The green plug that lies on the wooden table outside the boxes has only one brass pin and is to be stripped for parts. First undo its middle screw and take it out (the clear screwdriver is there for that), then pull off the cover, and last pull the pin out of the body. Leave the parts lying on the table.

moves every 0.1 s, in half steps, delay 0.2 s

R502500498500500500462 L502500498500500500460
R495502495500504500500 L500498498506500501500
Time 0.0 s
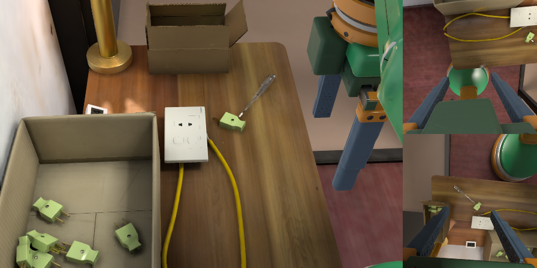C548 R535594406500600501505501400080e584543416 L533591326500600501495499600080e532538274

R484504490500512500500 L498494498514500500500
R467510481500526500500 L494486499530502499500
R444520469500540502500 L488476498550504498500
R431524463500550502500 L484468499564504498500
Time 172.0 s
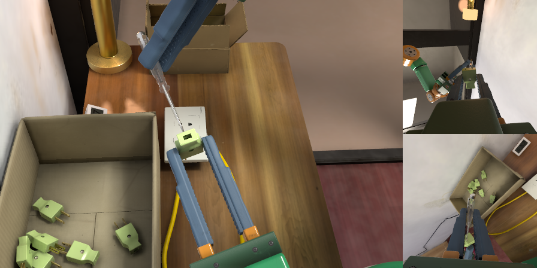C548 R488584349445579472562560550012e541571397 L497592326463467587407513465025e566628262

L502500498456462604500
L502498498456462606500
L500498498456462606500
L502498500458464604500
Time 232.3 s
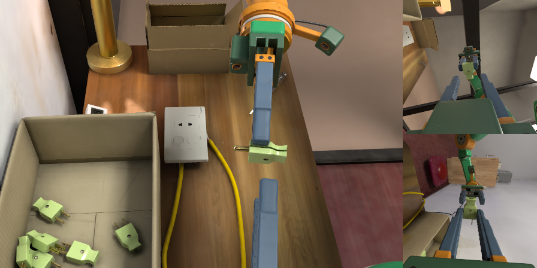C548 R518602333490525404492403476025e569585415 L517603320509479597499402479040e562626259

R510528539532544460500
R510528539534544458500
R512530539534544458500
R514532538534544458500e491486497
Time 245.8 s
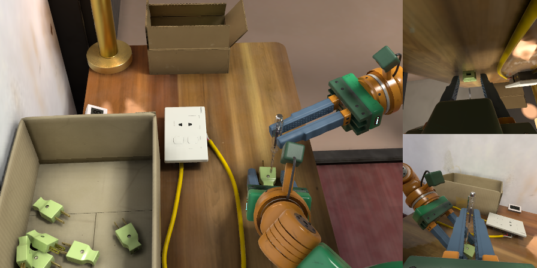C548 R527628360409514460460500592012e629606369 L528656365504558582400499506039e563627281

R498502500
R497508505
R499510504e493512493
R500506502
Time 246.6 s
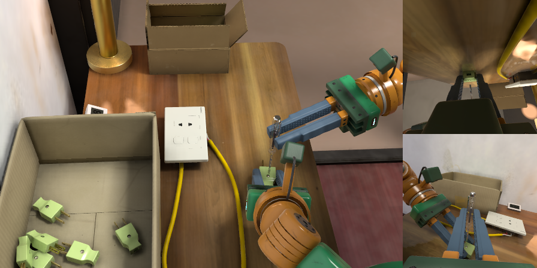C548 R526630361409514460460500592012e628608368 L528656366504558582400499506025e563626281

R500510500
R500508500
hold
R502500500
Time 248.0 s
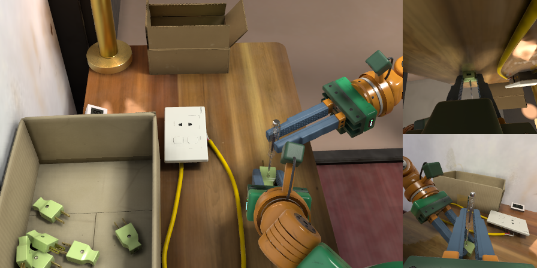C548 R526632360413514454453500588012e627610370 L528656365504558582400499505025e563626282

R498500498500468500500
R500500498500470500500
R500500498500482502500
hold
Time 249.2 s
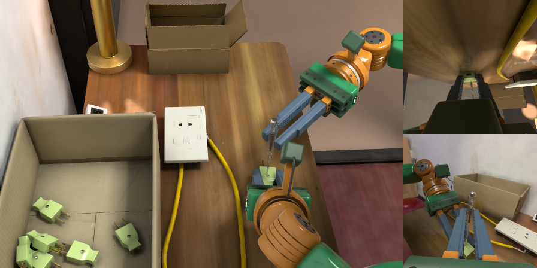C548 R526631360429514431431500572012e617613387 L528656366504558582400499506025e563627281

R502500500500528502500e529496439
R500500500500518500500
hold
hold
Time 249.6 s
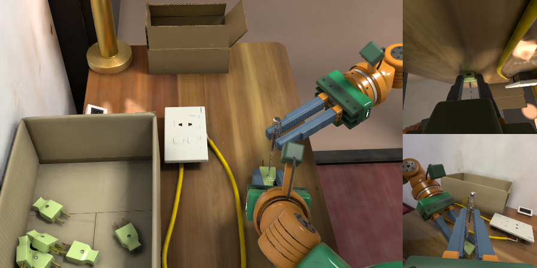C548 R526631361415513449448500586012e625611374 L528656365504558582400499506025e563626281

R500502498
R502504498
R502506498
R502504500500496500500
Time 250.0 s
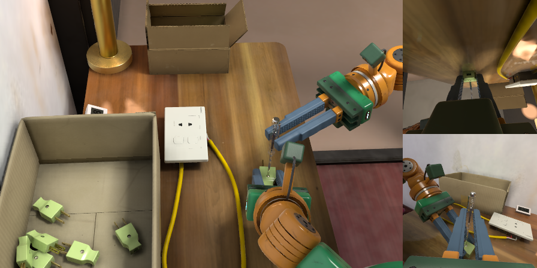C548 R526631361415513449449500586012e625611374 L528656366504558582400499506025e563626281

R502502500500486500500
R502502500502476500500
R500502500502470500500
R500502500500470500500
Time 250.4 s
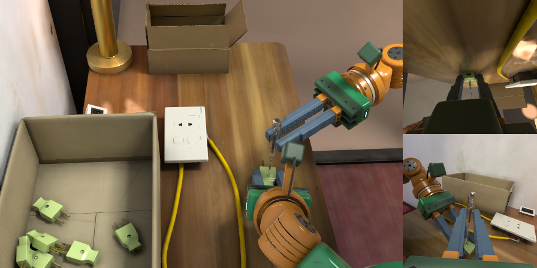C548 R527632361421513441440500580012e622612379 L528656365504558582400499506025e563626281

R502502500500470500500
R502502500502472500500
R500502500502482500500
hold
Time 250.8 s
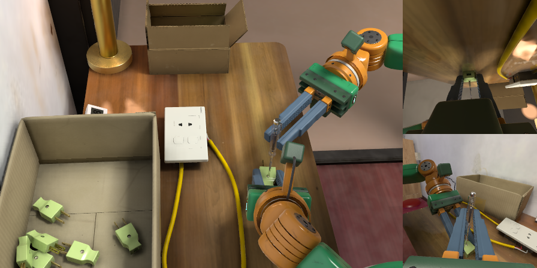C548 R527632361434513426425500567012e616614387 L528656366504558582400499506025e563626281

R500502500502500500500
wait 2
R500500500
R500496498502502500500
R500496498502516500500
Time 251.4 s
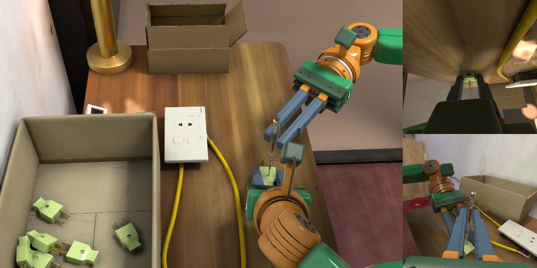C548 R527632361438513423422500563012e613614391 L528656366504558582400499506025e563626281

R500496498502530500500
R500498498502538500500
R500498500500540500500
R500498500500536500500
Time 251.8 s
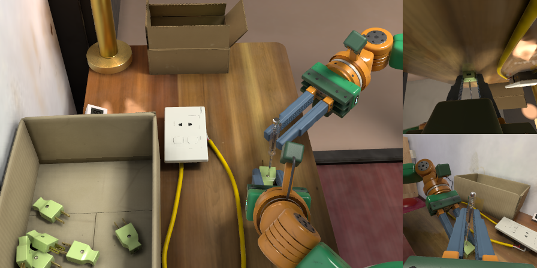C548 R527631361427514433433500574012e617613386 L528656366504558582400499506025e563626281

R500500500500528500500e522498434
hold
R500502498500504500500e498508476
R500504498
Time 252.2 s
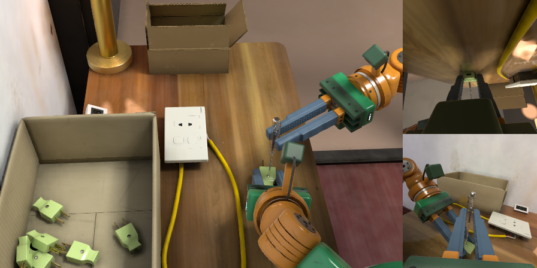C548 R526631361413514453453500588012e625611371 L528656365504558582400499506025e563626281

R500504498
R502504500500496500500
R502502500500494500500
R500502500500492500500
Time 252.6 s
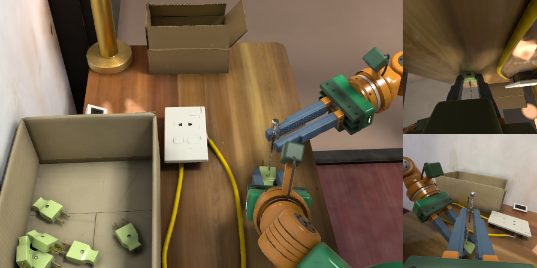C548 R526632361413514452452500588012e625613369 L528656366504558582400499506025e563626281

R500500500502490500500
R502502500502488500500
R502502500500486500500
R502502500500486500500
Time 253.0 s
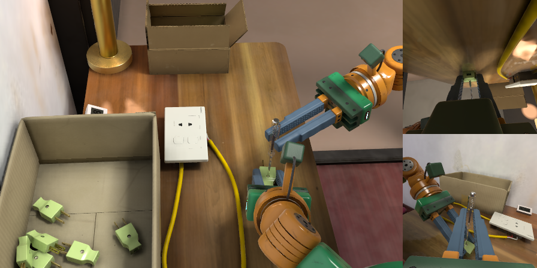C548 R526632361416514447447500585012e623613372 L528656366504558582400499506025e563626281

R500502500502488500500
R500502498502488500500
R500502500500486500500
R502502500500486500500
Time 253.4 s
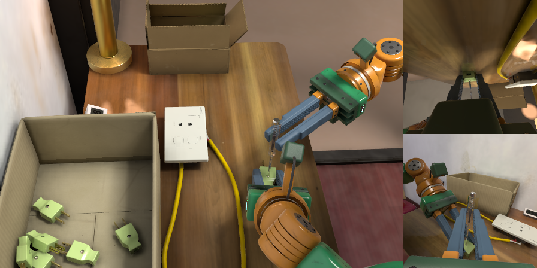C548 R527632361423514438437500578012e620614379 L528656366504558582400499505025e563626281

R502502498502486500500
R502502498502486500500
R500502500500486500500
R500502500500488500500
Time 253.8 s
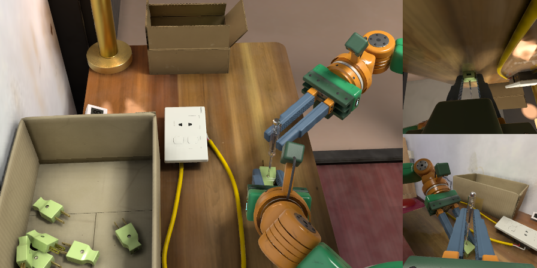C548 R527632361429514431430500572012e617615383 L528656366504558582400499506025e563626281

R502502498502492500500
R502502498502496500500
hold
hold
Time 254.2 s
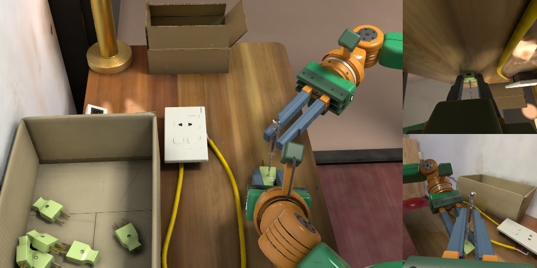C548 R527632361434513426425500566012e614616387 L528656366504558582400499506025e563626281

R500502500500494500500
R500502500500490500500
R500502500502488500500
R500502498502486500500
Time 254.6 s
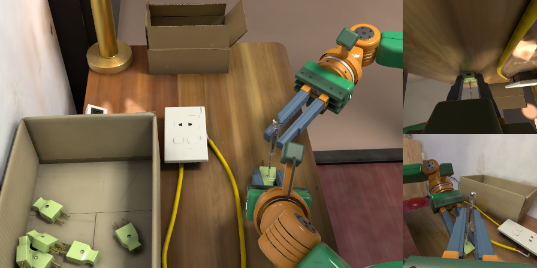C548 R527632361438513423422500563012e612616389 L528656366504558582400499505025e563626281

R500502498500486500500
R502502498500486500500
R502502498500486500500
R502504498502486500500
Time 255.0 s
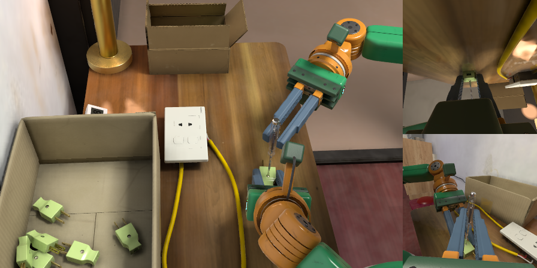C548 R527632361445513417417500555012e609616392 L528656366504558582400499505025e563626281

R500504498502486500500
R500504500502488500500
R500504500500488500500
R502504498502486500500
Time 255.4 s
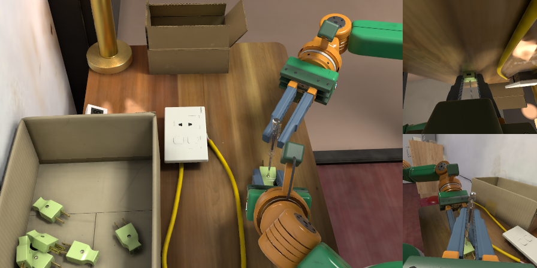C548 R527632361454513412411500546012e603616396 L528656365504558582400499505025e563626281

R502504498502486500500
R502504500502490500500
R502504500502494500500
hold
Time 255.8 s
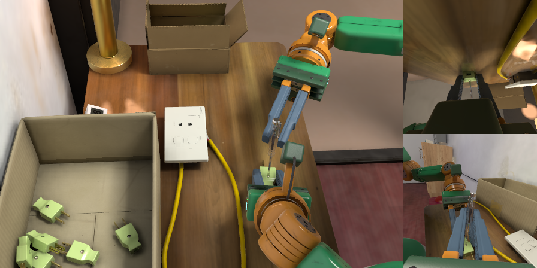C548 R528632361463513408407500537012e598616399 L528656365504558582400499505025e563626281

hold
R500504498502496500500
R500504498502490500500
R500504498502488500500
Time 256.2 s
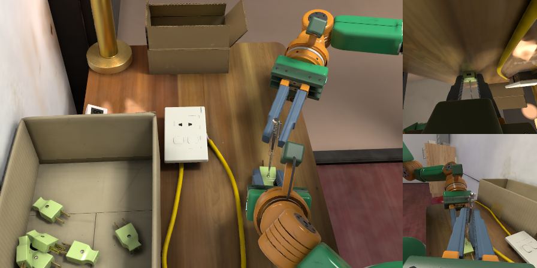C548 R528632361466513407406500535012e596616400 L528656365504558582400499506025e563626281

R500504498502488500500
R502504498500488500500
R502504500500488500500
R502504498502488500500
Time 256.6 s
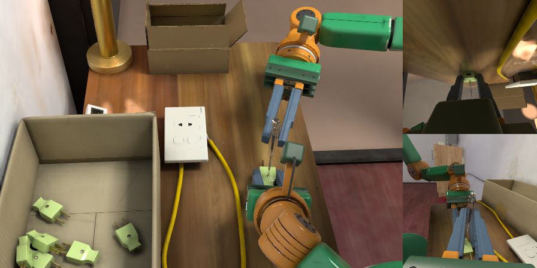C548 R528632362473513405404500527012e592615401 L528656365504558582400499505025e563626281

R500504498502490500500
R500504498502490500500
R502504498502488502500
R502504498502488502500
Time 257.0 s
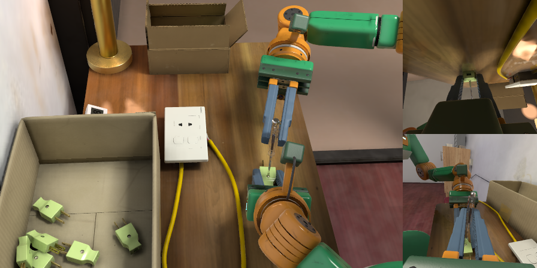C548 R528632362482513402402500518012e586615403 L528656365504558582400499505025e563626281

R502504500500490500500
R502504500502494500500
hold
hold
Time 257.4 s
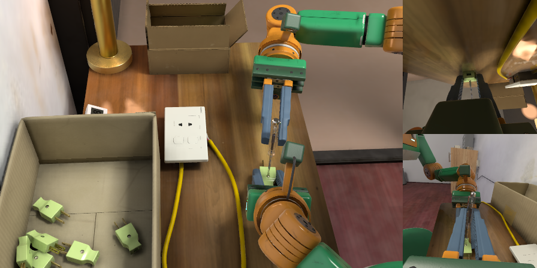C548 R528632362489513401401500511012e582615403 L528656365504558582400499505025e563626281

hold
R500500498
R500496498502502500500
R500494498500516500500
R502494498500534500500
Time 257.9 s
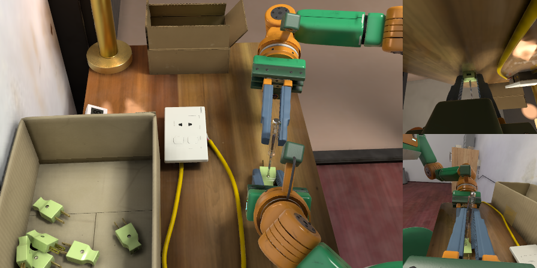C548 R528632362489514401401500511012e582615403 L528656365504558582400499506025e563626281

R502498500500544500500
R502498500500546500500
R500498500500542500500
R500498500500536500500
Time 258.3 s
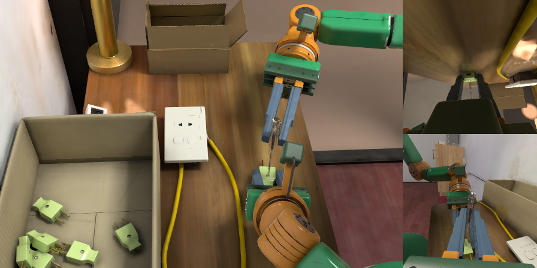C548 R528631361465514407406500535012e599615399 L528656366504558582400499506025e563626281

R500500500500520500500
hold
hold
R502500498500500502500
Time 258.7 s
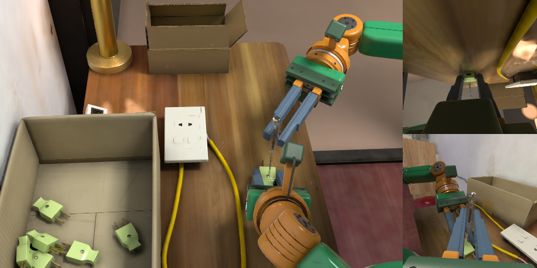C548 R527631361446514417416500554012e608615394 L528656365504558582400499506025e563626281

hold
hold
R500502500500506500500
R500504500500512500500
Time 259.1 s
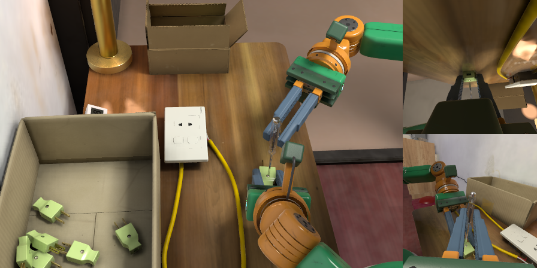C548 R527631361446513417416499554012e608615393 L528656366504558582400499506025e563626281

R502504500
R502504498
R500502498500496500500
R500502500502492500500
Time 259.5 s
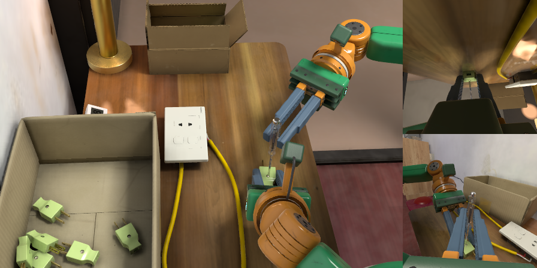C548 R527632361442513420419500559012e610616391 L528656365504558582400499506025e563626281

R500502500502490500500
R500502500502490500500
R502502500500488500500
R502502500500488500500
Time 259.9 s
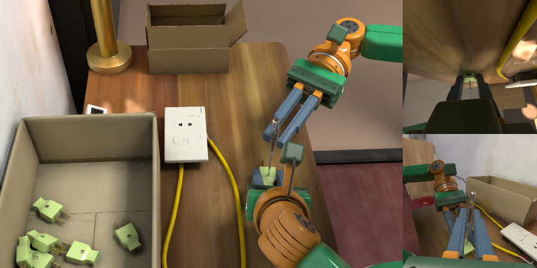C548 R527632361446513417416500555012e608616393 L528656365504558582400499505025e563626281

R502502498502488500500
R500502498502486500500
R500502498500486500500
R502502498500486500500
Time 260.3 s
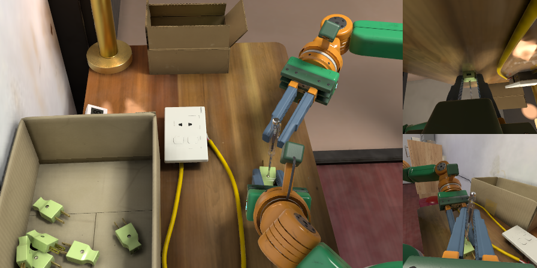C548 R527632361453513413412500547012e603616396 L528656365504558582400499506025e563626281

R502502498502486500500
R502502498502486500500
R502502500502486500500
R502502500500486500500
